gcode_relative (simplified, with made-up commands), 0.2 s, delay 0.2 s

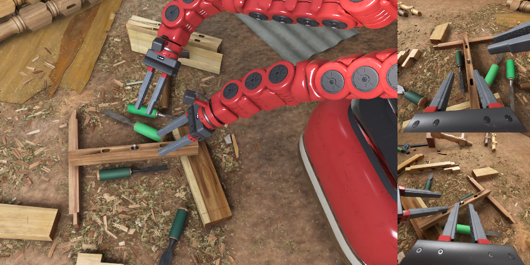R 648 -283 169, 51 57 -64, 76 -65 2, 21. L 617 -206 117, 76 -9 -64, -11 -99 0, 47. Camera 674 348 937, -15 -56 -81, -98 22 3

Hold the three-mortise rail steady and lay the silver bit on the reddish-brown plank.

T2 G91 G1 X-0.4 Y-0.5 Z0.2
